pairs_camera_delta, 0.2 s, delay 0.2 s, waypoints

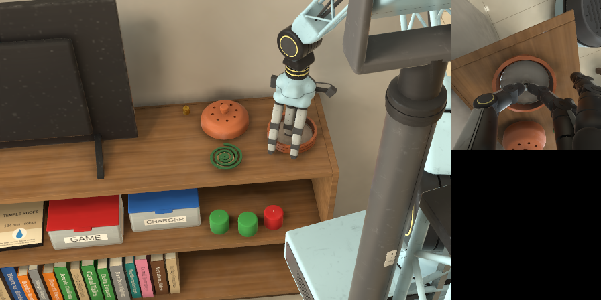R 178 -63 1845, 0 73 69, -32 65 -69, 4, tips 0 -15 176, 30 95 176, 0 12 179, -30 95 176. Base. Camera 1358, -2 -68 -73

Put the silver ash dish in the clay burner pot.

position x=+0 y=-4 z=-4 grip=+8 thumb thumb_x=+0 thumb_y=-5 thumb_z=+0 index index_x=+0 index_y=+11 index_z=-6 middle middle_x=+0 middle_y=+5 middle_z=+0 ring ring_x=+0 ring_y=+11 ring_z=-6 | base forward=+0 left=+0 turn_left=+0.0
